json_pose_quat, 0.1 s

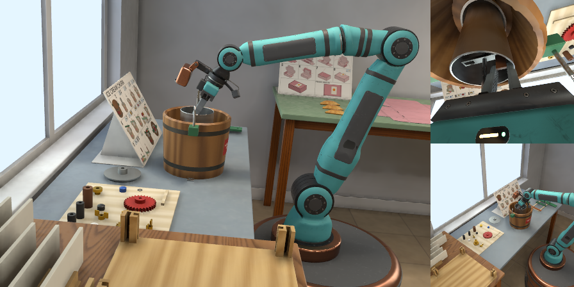R 499 75 218, 44 8 -89, -14 99 2, 21. Base. Camera 168 1664 645, 15 -94 -31, -98 -18 8
{"arm": {"position": [0.499, 0.075, 0.218], "rotation": [0.230, -0.067, 0.971, 0.028], "gripper": 0.021}, "base": [0.000, 0.000, 0.000]}

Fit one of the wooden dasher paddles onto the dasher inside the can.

{"arm": {"position": [0.500, 0.075, 0.217], "gripper": 0.031}}
